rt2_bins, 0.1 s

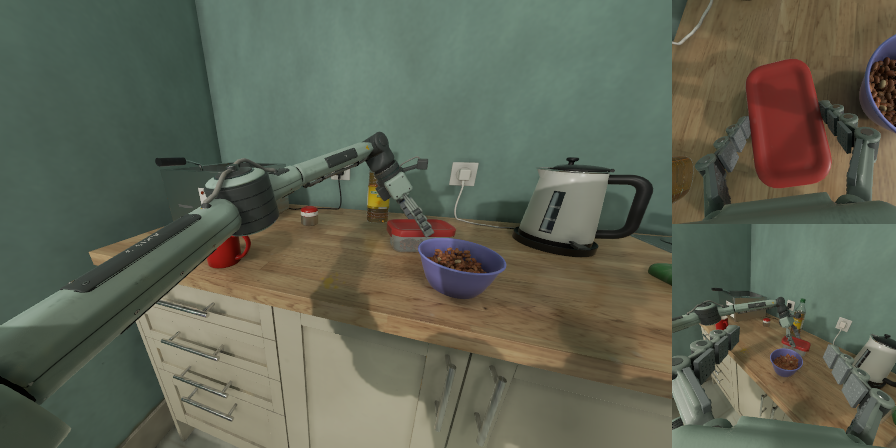R 362 -223 1235, 76 65 -7, 64 -76 -6, 116. L 772 -19 979, 19 -54 -82, -94 -33 0, 97. Head 17 20. Camera 157 28 1187, 90 28 -34, 30 -95 0

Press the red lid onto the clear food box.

0 128 128 128 128 128 128 0 128 128 128 128 128 128 1 128 128
